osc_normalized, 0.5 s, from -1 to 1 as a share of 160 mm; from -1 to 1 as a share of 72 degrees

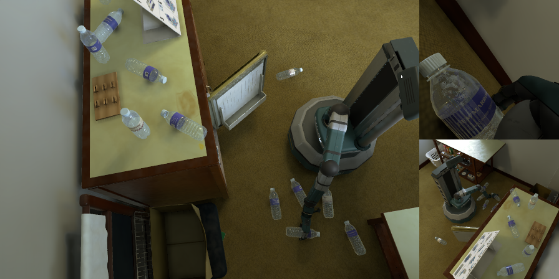R 329 620 33, 30 34 -89, 20 89 41, 71, tips 16 2 124, 21 88 125, 4 89 126. Base. Camera 716 630 2001, 7 -36 -93, -99 11 -12

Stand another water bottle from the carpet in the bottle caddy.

[0.000, 0.000, 0.000, 0.000, 0.000, 0.000, -0.20, 0.001, 0.022, 0.005, 0.000, -0.007, 0.000, 0.000, -0.011, -0.006, 0.000, 0.000, 0.000]
